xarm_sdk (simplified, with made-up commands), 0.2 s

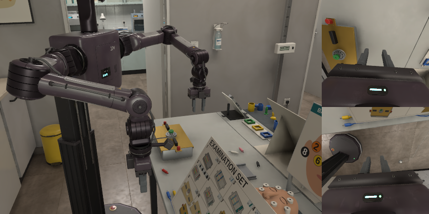R 455 -349 163, 0 0 -100, 54 -84 0, 28. L 461 326 160, 0 0 -100, 83 56 0, 40. Base. Camera 779 -949 709, -36 85 -38, 93 38 -3
right.set_servo_cartesian([454.6, -348.9, 163.3, -179.9, 0.1, 32.9])
right.set_gripper_position(215)
left.set_servo_cartesian([460.9, 326.1, 160.1, -179.7, 0.1, 124.0])
left.set_gripper_position(306)
base.move(0.0, 0.0, 0.0)

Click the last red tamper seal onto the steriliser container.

right.set_servo_cartesian([454.7, -349.2, 163.0, -179.9, 0.1, 32.9])
left.set_servo_cartesian([463.6, 348.0, 161.8, -179.9, -0.1, 124.1])
